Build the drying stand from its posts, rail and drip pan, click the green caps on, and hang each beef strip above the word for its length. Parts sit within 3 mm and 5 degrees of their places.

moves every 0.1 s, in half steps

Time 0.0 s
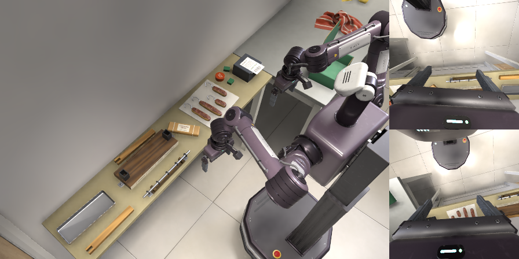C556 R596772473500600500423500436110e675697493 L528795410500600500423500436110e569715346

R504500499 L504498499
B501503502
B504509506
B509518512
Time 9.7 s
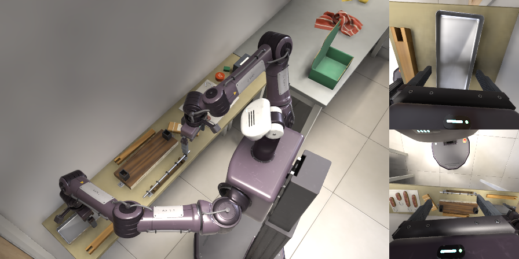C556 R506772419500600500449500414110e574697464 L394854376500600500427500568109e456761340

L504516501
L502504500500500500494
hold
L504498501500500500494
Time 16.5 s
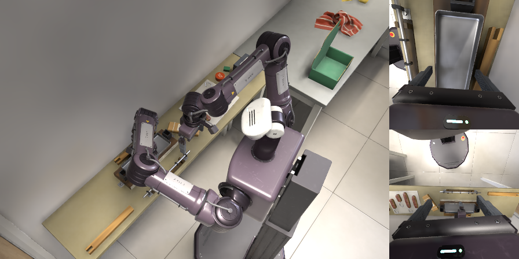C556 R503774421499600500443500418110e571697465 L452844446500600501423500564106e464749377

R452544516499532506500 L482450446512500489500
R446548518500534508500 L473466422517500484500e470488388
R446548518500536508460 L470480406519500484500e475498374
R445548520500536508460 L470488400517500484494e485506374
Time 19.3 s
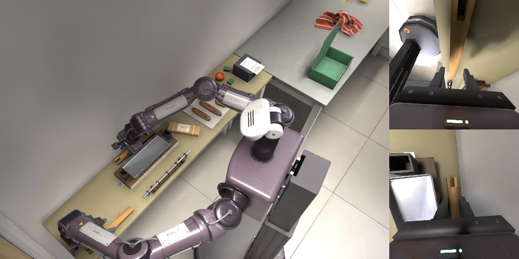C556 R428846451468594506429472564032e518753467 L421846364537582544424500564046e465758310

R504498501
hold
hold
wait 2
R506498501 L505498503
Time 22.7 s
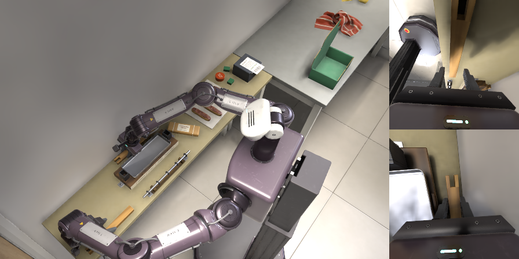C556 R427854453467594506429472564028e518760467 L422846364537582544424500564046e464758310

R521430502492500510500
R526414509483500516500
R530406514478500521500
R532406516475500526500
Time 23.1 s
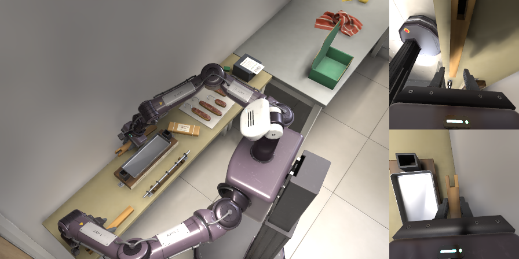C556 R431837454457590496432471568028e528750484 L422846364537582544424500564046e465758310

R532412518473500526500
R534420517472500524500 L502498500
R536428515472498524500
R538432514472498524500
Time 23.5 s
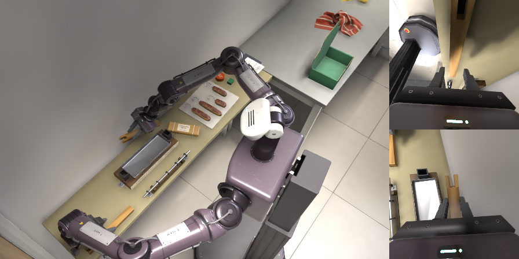C556 R438819458440577478438473574028e548749503 L422846364537582544424500564046e464758310

R540436516471498525500
R540438516471498525500
R540442516472498524500
R542444516472496524500
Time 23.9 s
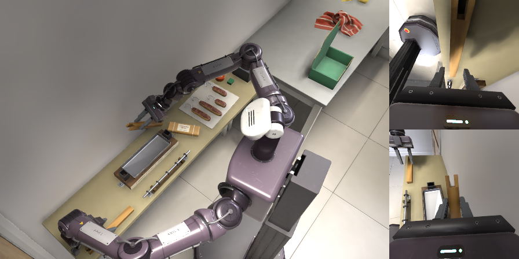C556 R447806461428558463442478578028e568754513 L422846364537582544424500564046e464758310

R542446516470496523500
R543450517470496523500
R543454517472496522500
R545460519472496522500
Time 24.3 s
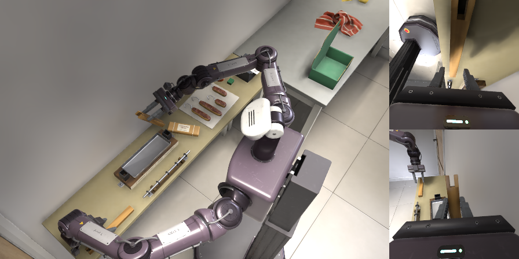C556 R456795465421535450443486581028e586762517 L422846364537582544424500564046e464758310

R545464519470494523500
R545472521470494523500
R545482521470494523500
R545490521470492523500
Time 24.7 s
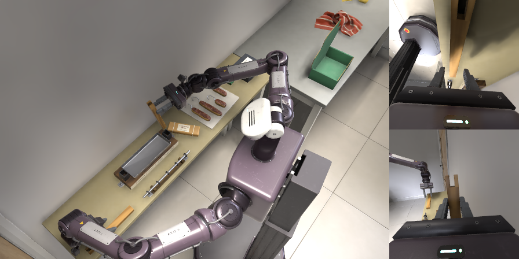C556 R465789469419509442441494581028e598768516 L422846364537582544424500564046e464758310

R543496521472492520500e520520496
R541500520474492520500e510518498
R534510513481494514500e500516498
R522518510488498509500
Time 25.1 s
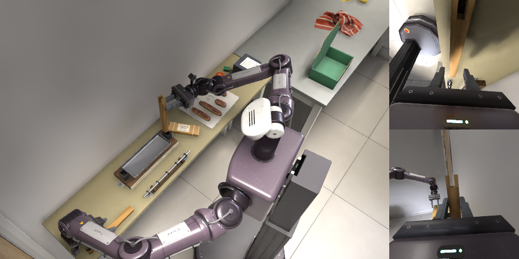C556 R474790474423487438437501578028e602772515 L422846364537582544424500564046e464758310

R511510504493498506500
hold
hold
hold
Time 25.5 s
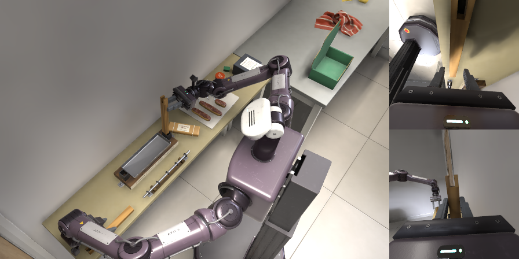C556 R475791474424484438436502577028e602773515 L422846364537582544424500564046e464758310

hold
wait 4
R502498498500496500500
R502500498502490500500
R502500500502488500500
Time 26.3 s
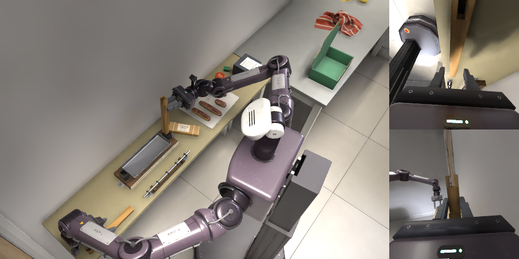C556 R475791474426484435434501575028e601773516 L422846364537582544424500564046e464758310

R502500500502488500500
R503498497502488500500
R504498499502490500500
hold
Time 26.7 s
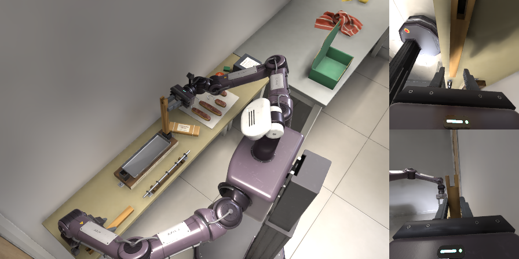C556 R475792474432486428428501569028e598773516 L422846364537582544424500564046e464758310

R502498500500498500500
hold
hold
R504500499
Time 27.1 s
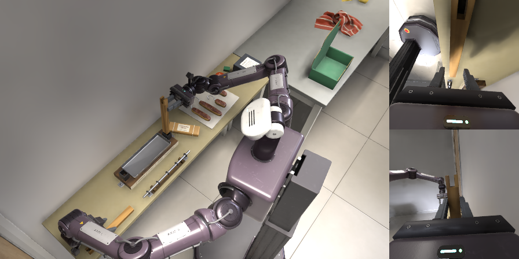C556 R475792474432486428427501568028e598773516 L422846364537582544424500564046e464758310

R504506499
R504510499
R504510499500498498500
R502508500
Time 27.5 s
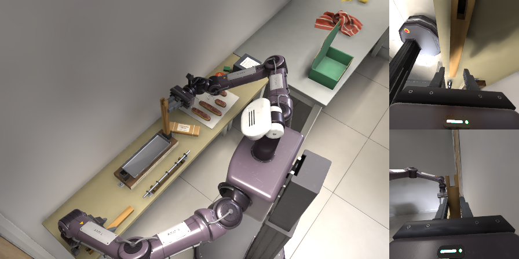C556 R475794474433487427426502568028e598774516 L422846364537582544424500564046e464758310

R502508500500500500500
R504510499
R504512499
R502514500
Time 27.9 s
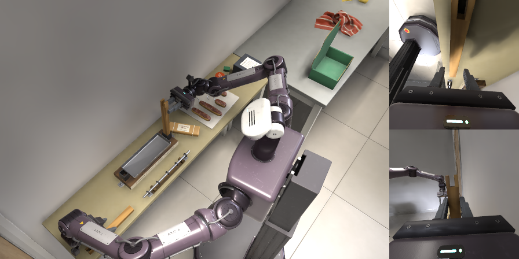C556 R475796474433486427427501568028e597774516 L422846364537582544424500564046e464758310

R502514500
R502516500
R502518498
R502520498
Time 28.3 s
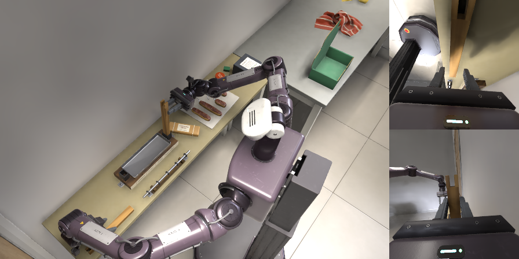C556 R475798474433486427427500568028e596775516 L422846364537582544424500564046e464758310

R502520500
R504520499
R504520499
R504520499
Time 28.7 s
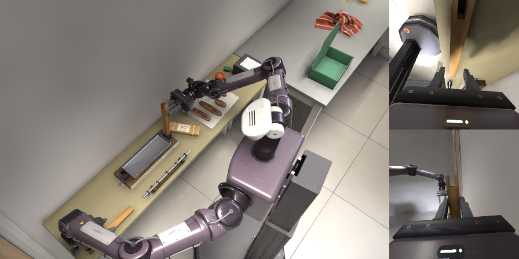C556 R475800474433485427427500568028e595776516 L422846364537582544424500564046e464758310

R502520500
R502522500
R504520499
R503520497
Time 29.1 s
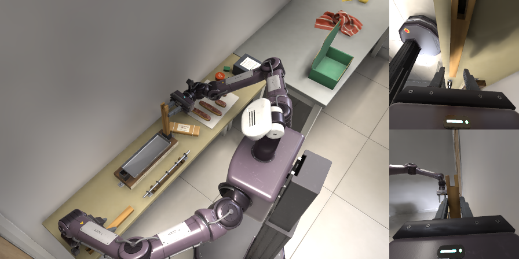C556 R475802474433485427427500568028e595777516 L422846364537582544424500564046e464758310

R502520498
R502520500
R504520499
R504522499
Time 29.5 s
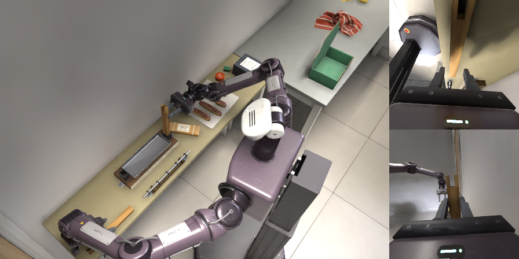C556 R475805474433485427427500568028e594778516 L422846364537582544424500564046e464758310

R504522499
R502526500
R502532500
R502536500
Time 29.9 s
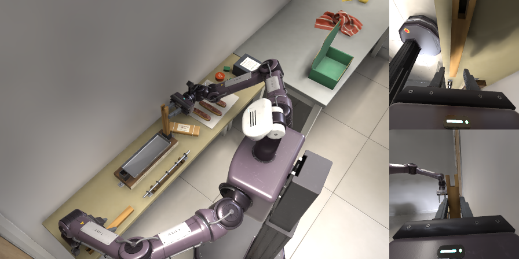C556 R475805474434483427426500568028e593779516 L422845364537582544424500564046e464758311

R502540500
R504540499
R504534499
hold
